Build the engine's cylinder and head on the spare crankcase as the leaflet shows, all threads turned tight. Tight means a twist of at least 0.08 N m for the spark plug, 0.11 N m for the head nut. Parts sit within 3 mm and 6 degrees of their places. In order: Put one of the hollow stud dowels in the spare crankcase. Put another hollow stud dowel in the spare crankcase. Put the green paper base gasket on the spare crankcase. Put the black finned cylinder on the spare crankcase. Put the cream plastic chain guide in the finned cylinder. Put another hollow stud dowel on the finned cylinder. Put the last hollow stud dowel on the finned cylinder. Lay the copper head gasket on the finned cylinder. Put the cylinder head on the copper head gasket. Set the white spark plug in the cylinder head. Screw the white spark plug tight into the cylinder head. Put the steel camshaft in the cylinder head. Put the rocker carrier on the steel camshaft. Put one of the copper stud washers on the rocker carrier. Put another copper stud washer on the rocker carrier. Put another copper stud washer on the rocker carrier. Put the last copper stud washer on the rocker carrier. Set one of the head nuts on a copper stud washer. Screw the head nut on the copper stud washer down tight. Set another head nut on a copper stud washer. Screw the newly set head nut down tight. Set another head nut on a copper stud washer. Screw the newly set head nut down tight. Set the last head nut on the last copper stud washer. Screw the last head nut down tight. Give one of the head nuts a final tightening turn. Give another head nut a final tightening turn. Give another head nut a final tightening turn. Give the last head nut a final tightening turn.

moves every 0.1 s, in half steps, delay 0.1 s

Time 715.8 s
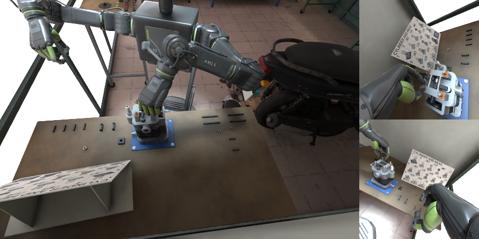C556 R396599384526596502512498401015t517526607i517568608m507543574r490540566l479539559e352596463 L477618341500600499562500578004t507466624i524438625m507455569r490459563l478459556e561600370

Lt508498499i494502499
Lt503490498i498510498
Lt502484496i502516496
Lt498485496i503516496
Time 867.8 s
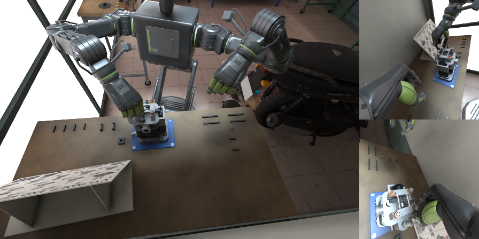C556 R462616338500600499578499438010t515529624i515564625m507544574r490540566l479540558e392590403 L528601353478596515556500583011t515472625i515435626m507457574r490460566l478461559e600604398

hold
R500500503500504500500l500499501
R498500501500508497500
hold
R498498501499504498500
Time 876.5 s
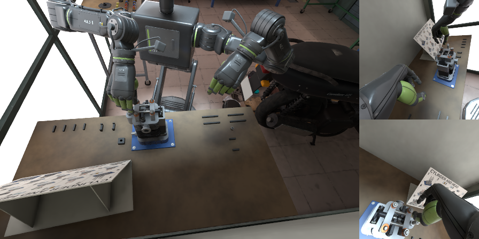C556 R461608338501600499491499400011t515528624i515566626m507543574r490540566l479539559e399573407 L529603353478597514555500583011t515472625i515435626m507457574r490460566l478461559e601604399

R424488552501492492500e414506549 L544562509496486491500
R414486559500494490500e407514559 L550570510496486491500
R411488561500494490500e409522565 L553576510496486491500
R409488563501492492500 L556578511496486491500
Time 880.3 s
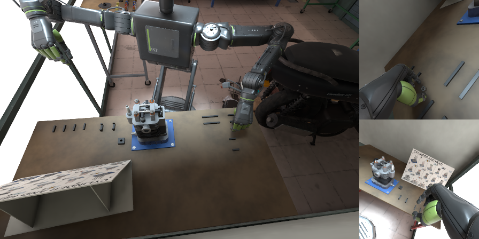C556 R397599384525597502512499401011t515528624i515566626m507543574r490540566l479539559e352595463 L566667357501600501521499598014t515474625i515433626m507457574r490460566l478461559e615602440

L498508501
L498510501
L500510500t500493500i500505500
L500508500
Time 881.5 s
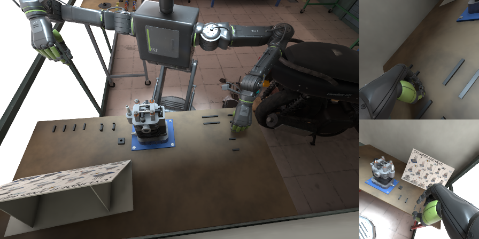C556 R397599384525597502512499401011t515528624i515566626m507543574r490540566l479539559e352595463 L567670357501600501521499598002t515466625i516440626m507457574r490460565l478461559e615602440

Lt501489497i502511497m500500497r500499498l500500498
Lt501485496i502514496m500500497r500500497l500500498
Lm500500497l500500498
Li502514495m500500497r500500497l501499498
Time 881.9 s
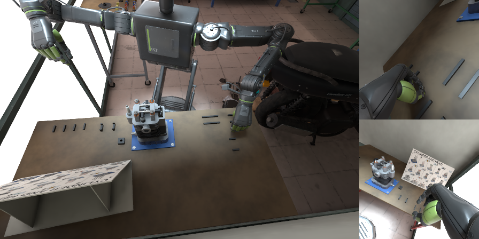C556 R397599384525597502512499401011t515528624i515566626m507543574r490540566l479539559e352595463 L566670357501600501521499598001t515465624i516441626m507456569r490459561l479460556e615602440

Lm500500497l501499498
hold
Lt502486495m500500497r500499498l500500498
L497488500
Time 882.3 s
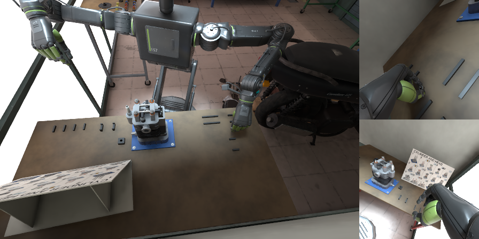C556 R397599384525597502512499401011t515528624i515566626m507543574r490540566l479539559e352595463 L566670357501600501521499598001t515465625i516441626m507456566r490459559l479460553e615602440

L493468500
L477448500500506500500m500499498r499499499l500499499
L452436499500512500500
L428434497500518500500
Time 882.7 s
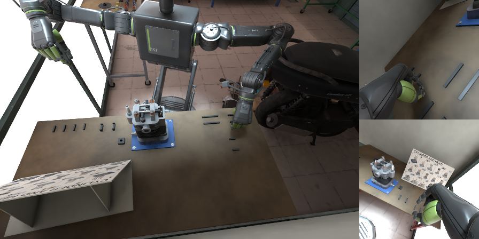C556 R397599384525597502512499401011t515528624i515566626m507543574r490540566l479539559e352595463 L564664357501600501523499597002t515465625i516441626m507456564r490458557l479459552e615602440

L415436496500520500500
L410440497500520500500
L409440498500522500500
L409440498500522500500
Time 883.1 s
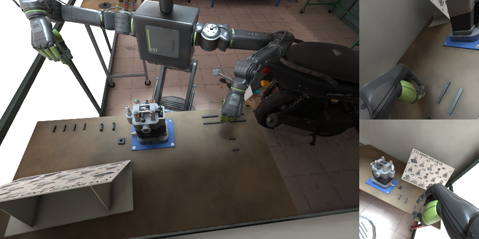C556 R397599384525597502512499401011t515528624i515566626m507543574r490540566l479539559e352595463 L547651357501600501536499593002t515465625i516441626m507455562r490458557l478459551e614606428

L410440497501520502500
L408440497501520502500
L408440497500520500500e447502395
L409442498500520500500e440490403
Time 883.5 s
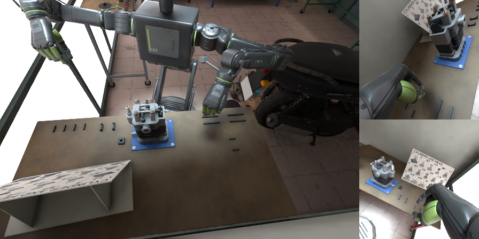C556 R397599384525597502512499401011t515528624i515566626m507543574r490540566l479539559e352595463 L527638356501600501550499586002t515465625i516441626m507455562r490458557l478459551e606611407

Re500500500 L409442498500522500500e432484409
L412442499500522500500e425482416
L412442499500520500500e421474424
L410440500500520500500
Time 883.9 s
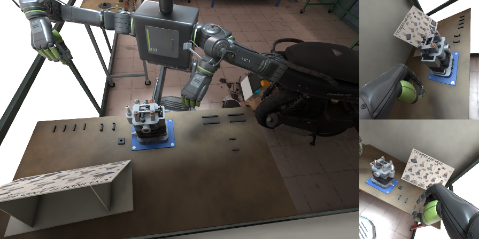C556 R396600384525597502512499401011t515528624i515566626m507543574r490540566l479539559e352595463 L508626356501600501564499577002t515465625i516441626m507455562r490458557l478459551e591608387

L410440500500520500500
L414446499501520502500
L417450499500520503500
L427464499498516501500
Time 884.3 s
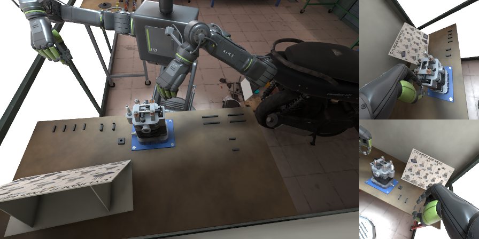C556 R396600384525597502512499401011t515528624i515566626m507543574r490540566l479539559e352595463 L488613356501600501574498567002t515465625i516441626m507455562r490458557l478459551e573600374

L443486500498512501500
L466504501
L488516501
L501514502
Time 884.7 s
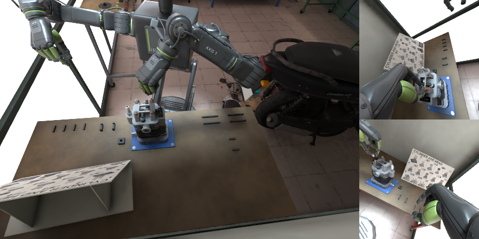C556 R396600384525597502512499401011t515528624i515566626m507543574r490540566l479539559e352595463 L475610355501600501580499560002t515465625i516441626m507455562r490458557l478459551e561597370

L504506502500502500500
hold
L501498502500500500500
hold
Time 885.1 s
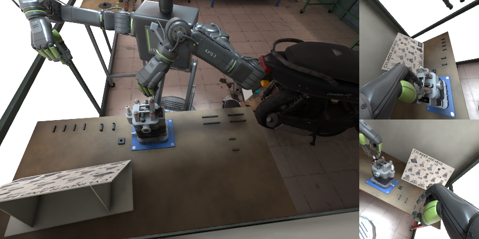C556 R396599384525597502512499401011t515528624i515566626m507543574r490540566l479539559e352595463 L475612355501600501581499559002t515465625i516441626m507455562r490458557l478459551e561599370

hold
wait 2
L504498502
L507498502
hold
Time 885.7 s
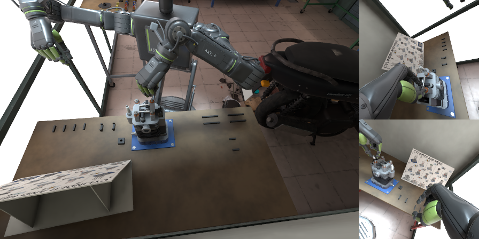C556 R396600384525597502512499401011t515528624i515566626m507543574r490540566l479539559e352595463 L475612355501600501581499559002t515465625i516441626m507455562r490458557l478459551e561599370

hold
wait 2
L503502500
L503504498
L505506496
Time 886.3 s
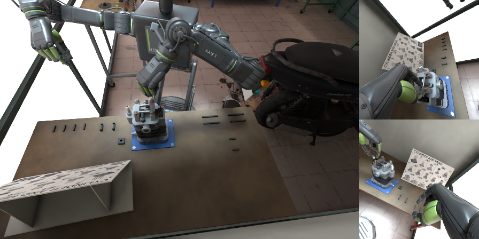C556 R396600384525597502512499401011t515528624i515566626m507543574r490540566l479539559e352595463 L475612355501600501581499559002t515465625i516441626m507455562r490458557l478459551e561599370

L505508496
L502510499
L501508502
L501508502
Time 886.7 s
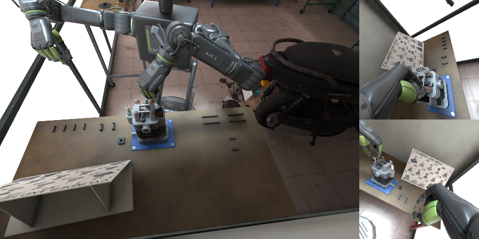C556 R396600384525597502512499401011t515528624i515566626m507543574r490540566l479539559e352595463 L475614354501600501581499559002t515465625i516441626m507455562r490458557l478459551e562600370

L503508500
L503508500
L504508502
L504508502
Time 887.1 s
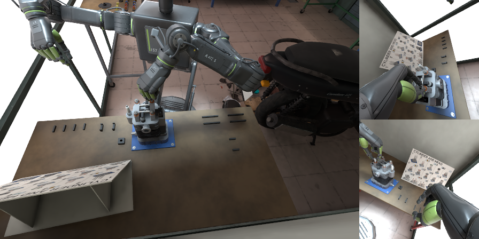C556 R396600384525597502512499401011t515528624i515566626m507543574r490540566l479539559e352595463 L475616354501600501581499559002t515465624i516441626m507455562r490458557l478459551e562602370

L504506502
hold
L504502502
L503498500
hold
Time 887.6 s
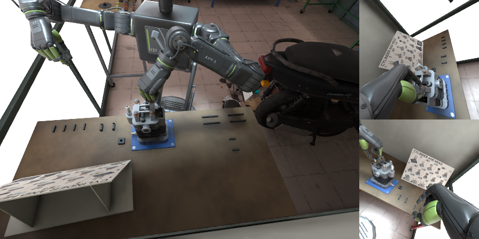C556 R396600384525597502512499401011t515528624i515566626m507543574r490540566l479539559e352595463 L475617355501600501581499559002t515464624i516441626m507455562r490458557l478459551e563602370

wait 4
Lt501491497i502509497m500500501r500500501l500500501
Lt500503500i500497500m500500502r500501502
Lt500505500i500495500m500500503l500501502
Li499496500r500500502l501501502
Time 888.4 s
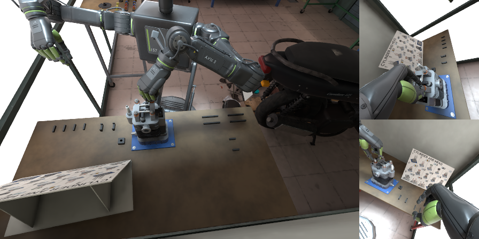C556 R396600384525597502512499401011t515528624i515566626m507543574r490540566l479539559e352595463 L475617354501600501581499559004t516466624i516439626m507455564r490458558l478459552e562602370

Lt501502500m500500502r500500502
L502498503m500501502r500500502l501500502
Lt501499500i500501500r500500502
Lt501495499i501505499m500500502
Lt501488498i502512498l500500501
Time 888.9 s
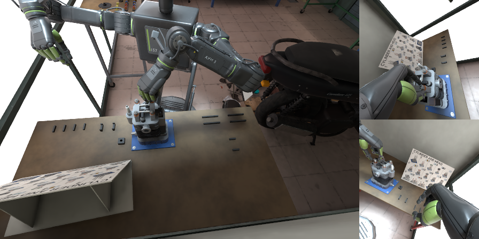C556 R396600384525597502512499401011t515528624i515566626m507543574r490540566l479539559e352595463 L475617355501600501581499559007t516469624i515437626m507456567r490458561l479460555e563602370

Lt500483496i502517496r500500501
Lt497485496i502516495
Lm500500501
Li503516494
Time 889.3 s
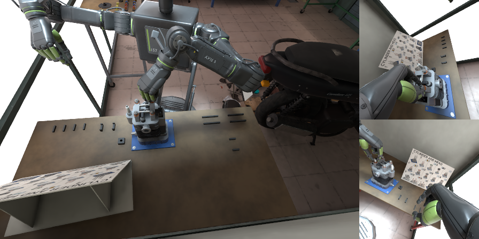C556 R396600384525597502512499401011t515528624i515566626m507543574r490540566l479539559e352595463 L475617355501600501581499559001t516464624i516441626m507455568r490458562l478460556e562602370

Lt498485495
Lt499484495i504516494
Lt499483495r500501501
Lt500482496i504516495
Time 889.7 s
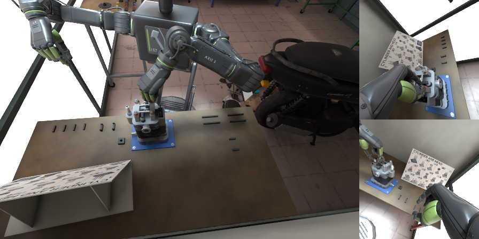C556 R396600384525597502512499401011t515528624i515566626m507543574r490540566l479539559e352595463 L475617355501600501581499559001t513464624i518441626m507456569r490458562l478460556e562602370

Li502516495l501500501
Li500517495
Lt496498499i501502499
Lt495501499i503500499
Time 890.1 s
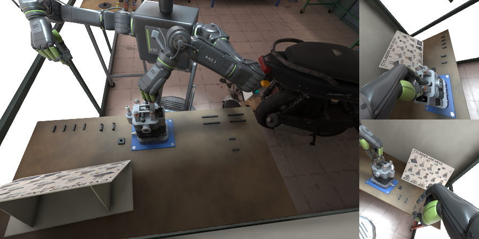C556 R396599384525597502512499401011t515528624i515566626m507543574r490540566l479539559e352595463 L475617355501600501581499559000t508462625i524443626m507456569r490459563l479460557e563602370

Lt495502500i504499499
Lt499503500i501497500
Lt504506500i495495500
Lt510506500i490494500
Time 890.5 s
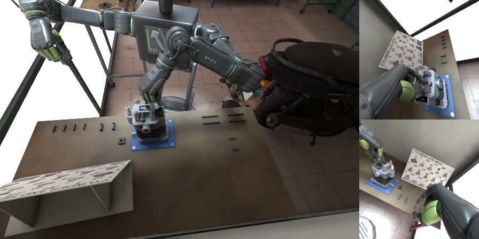C556 R396600384525597502512499401011t515528624i515566626m507543574r490540566l479539559e352595463 L475617354501600501581499559000t504464624i527441626m507456569r490459563l479460557e562602370

Lt512505500i490496500
Lt509499500i494501500
Lt504491498i498509498
Lt501484496i501516496
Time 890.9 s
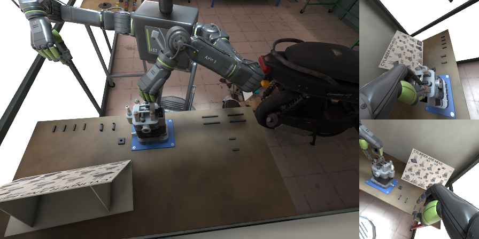C556 R396600384525597502512499401011t515528624i515566626m507543574r490540566l479539559e352595463 L475617354501600501581499559006t516468624i516438626m507456569r490459563l479460557e563602370

Lt500484496i502517496
Lt497486496i503516495
Lt497485496
Li503516494
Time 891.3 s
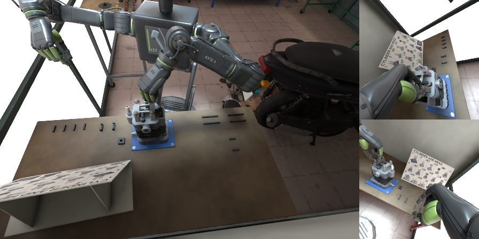C556 R396600384525597502512499401011t515528624i515566626m507543574r490540566l479539559e352595463 L475617355501600501581499559002t515464625i516441626m507456569r490459563l479460557e562602370

Lt499484495i503516494
Lt500483495i503516494
Lt501482495i503516494
hold
